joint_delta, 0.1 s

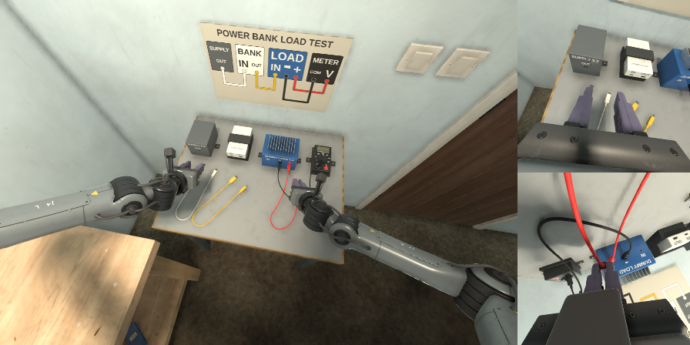R joints 37 42 -78 100 8 -50 -95, 565 -140 77, 77 12 -62, 2 98 21, 10. L joints 81 52 -117 106 -9 -40 -74, 595 221 149, 75 -14 -65, -19 -98 0, 36. Torso joints 576. Base. Head 0 62. Camera 224 0 808, 47 0 -88, 0 -100 0

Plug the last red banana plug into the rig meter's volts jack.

R459498551518528463594490 L500500500500500499500500 B500500500
